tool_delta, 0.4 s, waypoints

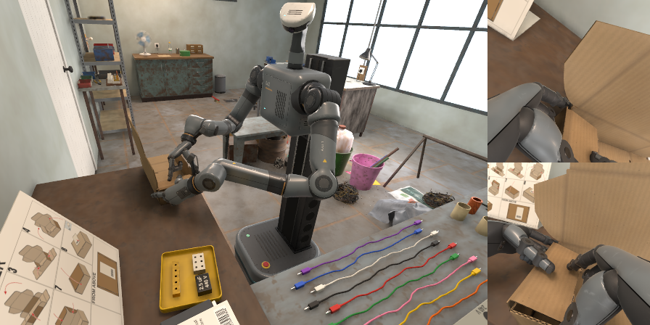R -219 546 842, 27 85 -46, -86 0 -51, 71, tips 17 -13 122, 29 105 124, 6 44 75, -13 40 67. L -257 548 752, -51 39 76, 65 -40 64, 69, tips 17 12 122, 29 -103 125, 6 -44 75, -13 -40 67. Base. Camera 614, 2 49 87, 100 -4 0

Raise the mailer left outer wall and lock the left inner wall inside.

R499501501501500500501t500500500i500505498m500500501r500500500 L496485457495497490483t500482502i500499500m500500500r500500500 B500500500
